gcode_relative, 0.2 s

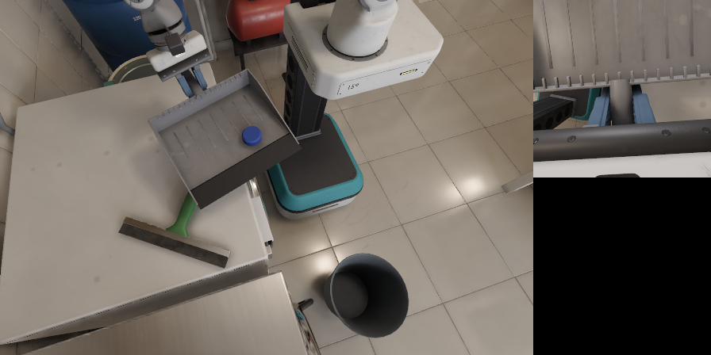R 132 -417 962, 33 13 -94, 26 -96 -4, 22. Camera 577 -385 1436, -40 10 -91, 29 96 -2

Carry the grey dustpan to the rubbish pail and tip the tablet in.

G91 G1 X40.9 Y41.4 Z2.4 A0.6 B1.5 C-0.9 S0.0
